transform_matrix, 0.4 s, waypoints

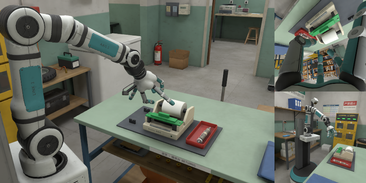R 584 27 249, 58 3 -82, 78 30 56, 46, tips 0 -31 147, 113 -37 129, 18 25 146, -18 25 147, -111 -36 131. Camera -114 -732 711, 57 72 -39, 78 -62 -2
matrix: -0.257 0.776 0.576 0.584 0.955 0.296 0.026 0.027 -0.150 0.557 -0.817 0.249; gripper: 0.046; thumb: 0.000 -0.031 0.147; index: 0.113 -0.037 0.129; middle: 0.018 0.025 0.146; ring: -0.018 0.025 0.147; little: -0.111 -0.036 0.131

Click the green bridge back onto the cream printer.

matrix: -0.257 0.780 0.571 0.583 0.955 0.297 0.025 0.027 -0.150 0.551 -0.821 0.249; thumb: 0.000 -0.030 0.146; index: 0.112 -0.037 0.130; ring: -0.018 0.025 0.146; little: -0.113 -0.037 0.129
